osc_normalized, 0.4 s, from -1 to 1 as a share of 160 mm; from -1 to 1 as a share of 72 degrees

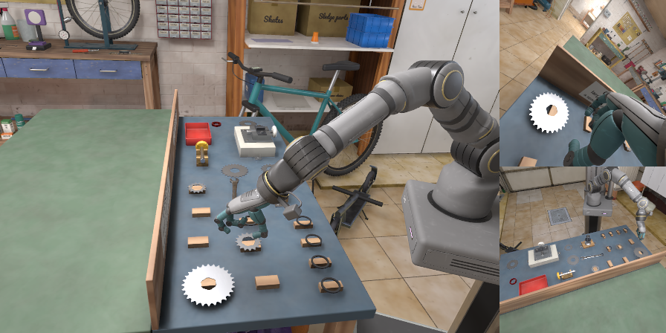R 544 344 923, -1 0 -100, 100 9 -1, 29, tips 13 11 91, 13 68 91, 5 37 62. Base. Camera 401 853 1377, 22 -85 -48, -96 -29 6

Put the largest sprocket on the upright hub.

[0.063, 0.166, -0.398, 0.003, 0.002, 0.011, 0.29, 0.000, 0.000, 0.000, 0.000, 0.000, 0.000, 0.000, 0.000, 0.000, 0.000, 0.000, 0.000]
